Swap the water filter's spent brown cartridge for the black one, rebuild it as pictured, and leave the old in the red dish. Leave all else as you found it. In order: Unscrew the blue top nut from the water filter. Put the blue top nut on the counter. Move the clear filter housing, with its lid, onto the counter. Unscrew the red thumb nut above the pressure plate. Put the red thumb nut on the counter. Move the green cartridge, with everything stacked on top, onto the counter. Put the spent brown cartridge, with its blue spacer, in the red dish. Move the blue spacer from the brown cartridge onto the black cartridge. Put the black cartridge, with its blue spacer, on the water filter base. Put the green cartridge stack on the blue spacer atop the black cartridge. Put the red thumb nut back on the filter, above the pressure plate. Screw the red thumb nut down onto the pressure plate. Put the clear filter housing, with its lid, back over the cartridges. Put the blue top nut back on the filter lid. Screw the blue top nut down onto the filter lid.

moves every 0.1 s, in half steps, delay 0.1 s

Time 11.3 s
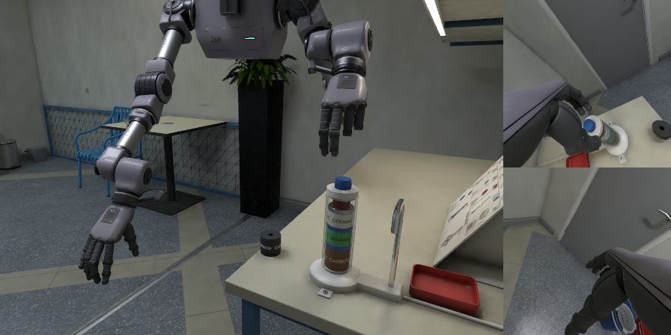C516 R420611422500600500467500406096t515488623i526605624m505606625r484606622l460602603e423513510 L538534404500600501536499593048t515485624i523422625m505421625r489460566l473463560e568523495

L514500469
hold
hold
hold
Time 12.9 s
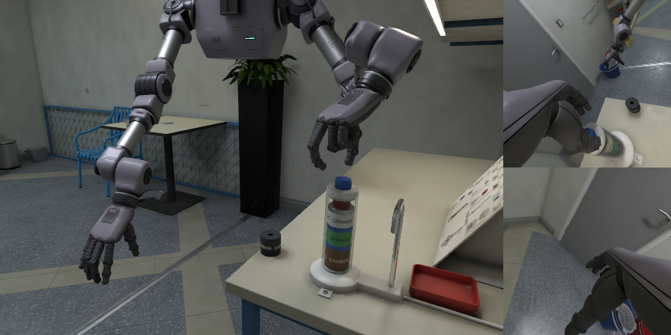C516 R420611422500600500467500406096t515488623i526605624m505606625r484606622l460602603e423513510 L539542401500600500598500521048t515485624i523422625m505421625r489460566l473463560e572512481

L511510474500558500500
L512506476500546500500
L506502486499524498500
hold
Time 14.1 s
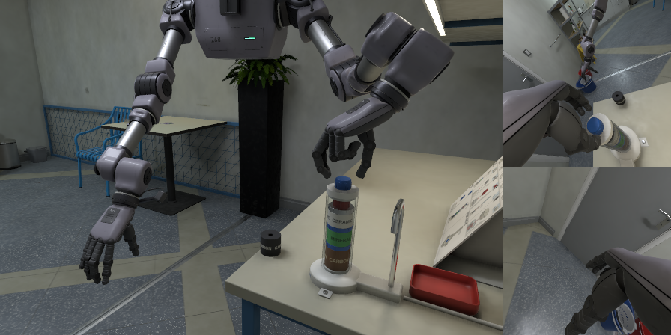C516 R420611422500600500467500406096t515488623i526605624m505606625r484606622l460602603e423513510 L541545397500600500599500487042t515480624i523424625m505423625r489460566l473463559e562505469

L500522500t500497500i500505500m500505500
L500514500t499497501i499506501m500506501r500500501l500500501
Lt500492500i499510500m500510500
Lt500490500i499511500m500511500
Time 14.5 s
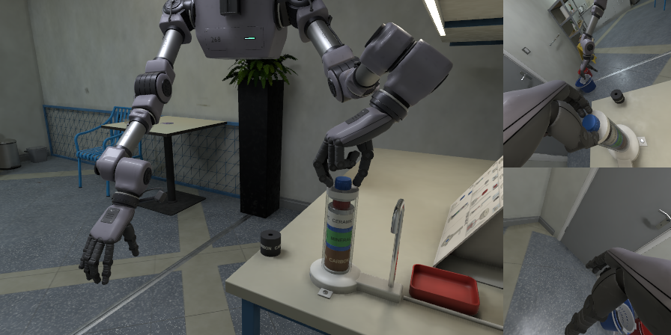C516 R420611422500600500467500406096t515488623i526605624m505606625r484606622l460602603e423513510 L542548397500600501599500488032t515476624i523430626m505429625r489459566l473462560e561505469

Lt500494500i499506499m500511500
Lt500495499m500501500
Lt502481494i499510497m500504497r500500498l500500498
Lt503468487i499516494m500510493r500500497
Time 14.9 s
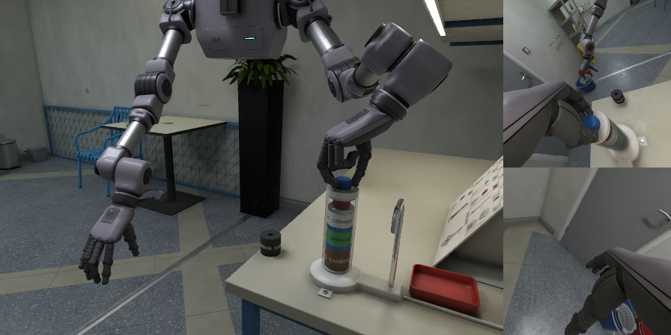C516 R420611422500600500467500406096t515488623i526605624m505606625r484606622l460602603e423513510 L541548396500600501599500488023t515473625i522434626m505436625r489459566l473462559e561505469

L500500500500494500500t504466486i499518494m500513494l500500497
L500500500499454498500t504466486i498521493m500514494r500500497
L500498500499412498500r500500497l500500498
L500498500498394501500l500500498
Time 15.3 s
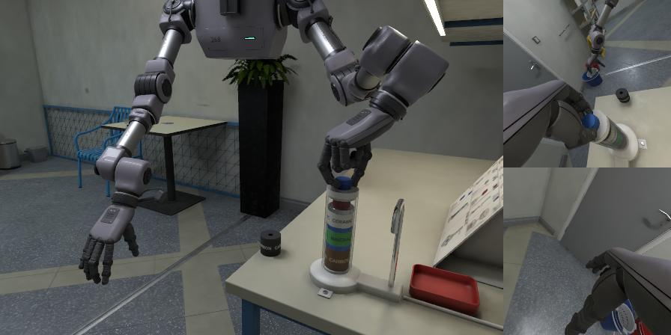C516 R420611422500600500467500406096t515488623i526605624m505606625r484606622l460602603e423513510 L542549397501600501598499521020t513471624i522435625m505437624r489459562l473462556e568511477

L500498500498388501500r500500497l500500498
L499500498498388499500
L498500499498392499500t507466485r500499497l500499498
L499498498499390498500
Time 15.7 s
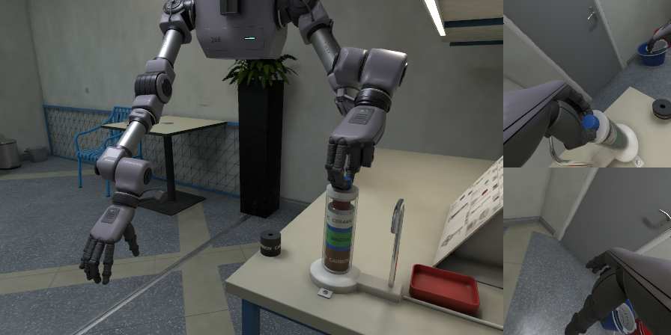C516 R420611422500600500467500406096t515488623i526605624m505606625r484606622l460602603e422512510 L542549397500600500550500586020t512471624i522436625m505437624r488459559l473462554e569522493

L499500498500390500500
L499500498499390498500t508466485i498519493r500499498l500499498
L499498498501388498500
L498498499501388498500
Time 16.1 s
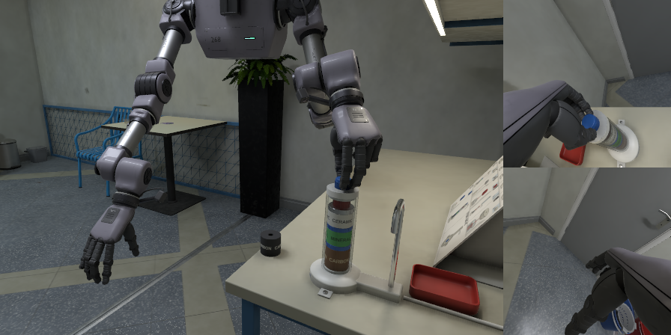C516 R419611422500600500467500406096t515488623i526605624m505606625r484606622l460602603e423513510 L542549397499600500471500596020t513471624i522436626m505437624r488458556l472460552e548528496

L498498499501396498500
L498498499501436498500
hold
hold
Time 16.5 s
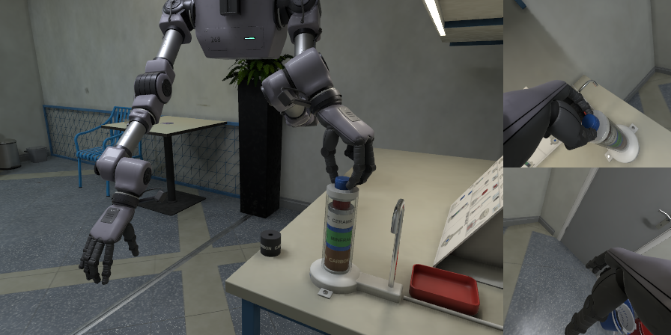C516 R420611422500600500467500406096t515488623i526605624m505606625r484606622l460602603e423513510 L542549397500600499428500570020t513471624i522435626m505437624r488458556l472460551e536527491

hold
Lt506476492i499514496m500509497r500499500
L499498498502500499500t502492498i500505499m500503499r500499500
Lt500501500i500499500m500499500r500501500
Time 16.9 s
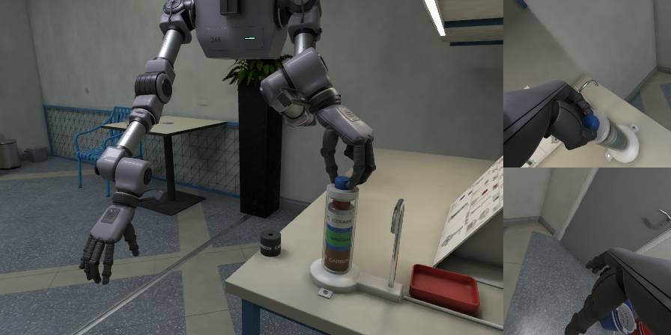C516 R420611422500600500467500406096t515488623i526605624m505606625r484606622l460602603e423513510 L542548397500600499428500570021t514472624i522435626m505437625r488457556l472460551e536526491

Lr500501500
L498500499i500499500
Lt500500499i500499500m500499500
Lt500502500i500497500m500497500
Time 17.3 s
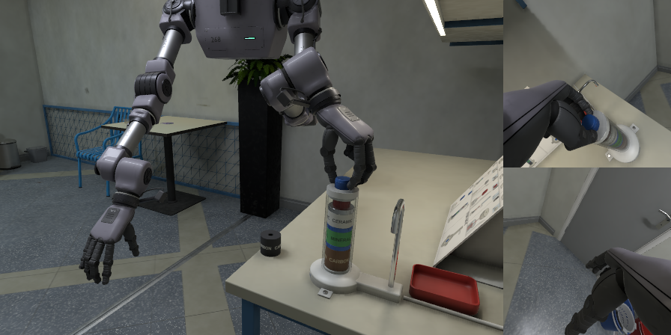C516 R420611422500600500467500406096t515488623i526605624m505606625r484606622l460602603e423513510 L542548397500600500428500570025t513474624i522433626m505435625r488458556l472460551e535526491

Lt501506500i501494500m500493500r500501503l500501502
Lt502509500i501492500m500488500r500501505l500501504
Lt502510500i501490499m500487500r500501505l501502505
Lt501509500i501491499m500489500r500501506l500501505
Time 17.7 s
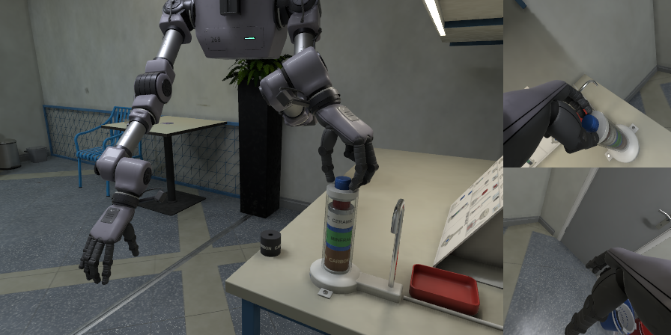C516 R420611422500600500467500406096t515488623i526605624m505606625r484606622l460602603e423513510 L541548396500600500428500570043t515482624i523425626m505424625r488459560l473462555e535526491

Lm500495500r500501505l500501504
Li500497500r500501504
hold
Lr500500501l500500501
hold
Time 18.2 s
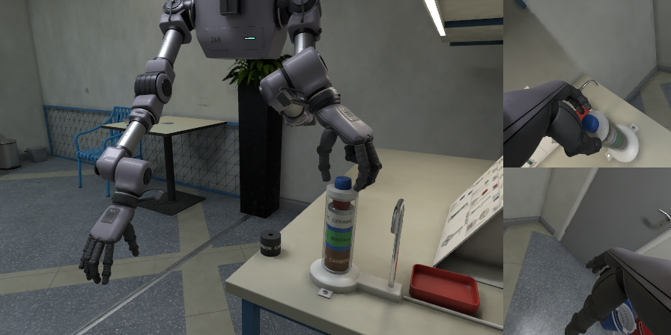C516 R420611422500600500467500406096t515488623i526605624m505606625r484606622l460602603e423513510 L541548397500600500428500570054t515488624i524419625m505419625r489460565l473462559e535526491

L500500500500508500500
L502500499500544500500r500500501
L502500499500586500500
L502500501500604500500
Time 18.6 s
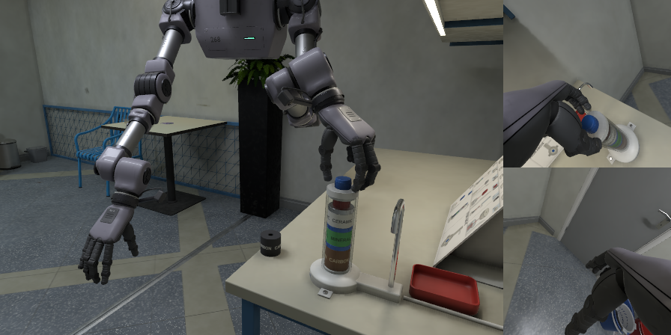C516 R419611422500600500467500406096t515488623i526605624m505606625r484606622l460602603e422513510 L541549396500600501455500589054t515488624i524419625m505419625r489460566l473462560e543528494

L500498500501600502500t500502500i500498500m500498500
L500498500499564502500t500503500i500497500m500497500
L500498500
hold
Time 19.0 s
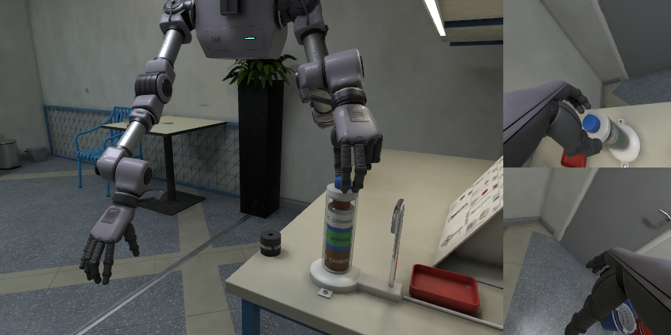C516 R420611422500600500467500406096t515488623i526605624m505606625r484606622l460602603e423513510 L542548397501600500502500600059t515490624i524417625m505416625r489460566l473462560e556527496

L501498496
L517498472500500500500
L524498454
L497498466
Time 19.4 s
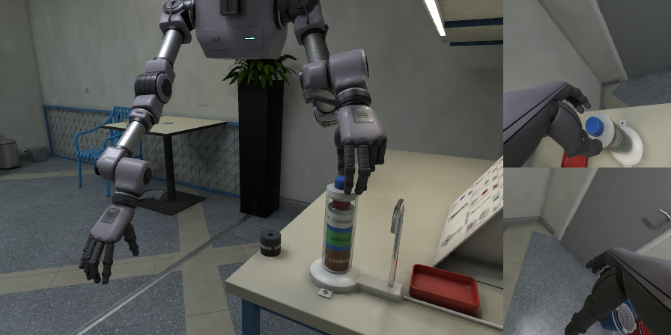C516 R420611422500600500467500406096t515488623i526605624m505606625r484606622l460602603e423513510 L544548391500600500502500600060t515491624i524416625m505416625r489460566l473462560e557525492

L461498488
L453500480t503495500
L467498457t506491501
L501494446498500501500t504488500
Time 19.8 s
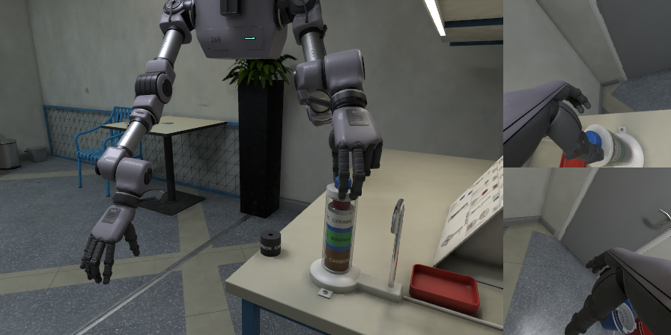C516 R419611423500600500467500406096t515488623i526605624m505606625r484606622l460602603e423513510 L538549388500600501502499600069t515500624i524416625m505416625r489460566l473462560e551525489

L533494455t499486500
L549498490
L545502520t498500500
L522502540t499504500
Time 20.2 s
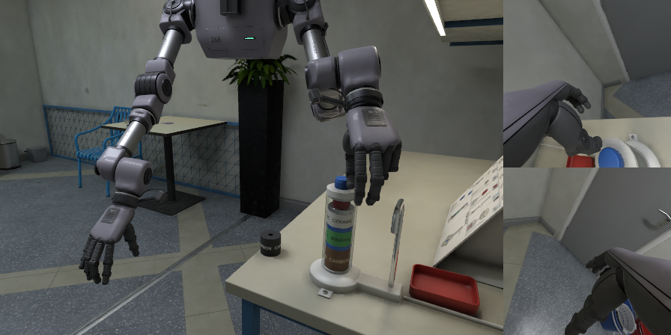C516 R420611422500600500467500406096t515488623i526605624m505606625r484606622l460602603e423513510 L546548383500600500502500600055t516486624i524416625m505416625r489460566l473462560e555521485

L497500547
L468500534
L448502515t502505500
L448502484t506503501
